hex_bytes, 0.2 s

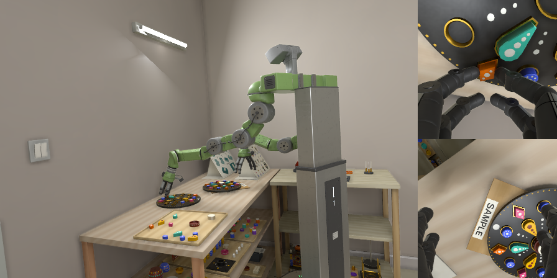R 225 378 1966, 0 100 0, -80 0 -60, 126, tips 18 -74 147, 18 74 147, -18 74 147, -18 -74 147. L -317 460 1793, -38 93 4, -10 0 -99, 17, tips 18 16 147, 18 -17 147, -18 -11 145, -18 12 145. Base. Camera 497, -1 7 100, 100 7 0

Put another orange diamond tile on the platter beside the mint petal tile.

8008008008008008000008008008008008008008008008008008008008047FE7FB800800800D3A80081B8028007E68028007E08008008157FE800800800
